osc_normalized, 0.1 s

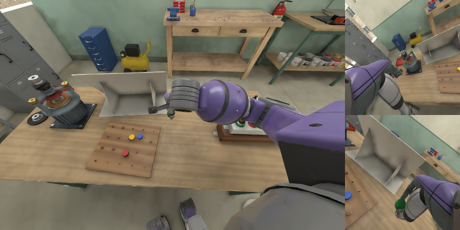R 424 -146 179, 1 0 -100, 98 -22 0, 13, tips 15 28 124, 16 67 125, 6 44 63, -10 42 56. L 339 382 429, 0 0 -100, -100 0 0, 96, tips 15 12 123, 21 -106 124, 4 -106 125, -12 -107 122. Base. Head -24 53. Camera 146 -30 566, 55 -25 -80, -41 -91 0

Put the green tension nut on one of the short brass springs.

[0.051, -0.134, 0.015, 0.001, 0.001, -0.054, 1.00, 0.000, 0.000, 0.000, 0.000, 0.000, 0.000, 0.000, 0.000, 0.000, 0.000, 0.000, 0.000, 0.000, 0.000, 0.000, 0.000, 0.000, 0.000, -1.00, 0.000, 0.000, 0.000, 0.000, 0.000, 0.000, 0.000, 0.000, 0.000, 0.000, 0.000, 0.000, 0.000, 0.000, 0.000, 0.000, 0.000]
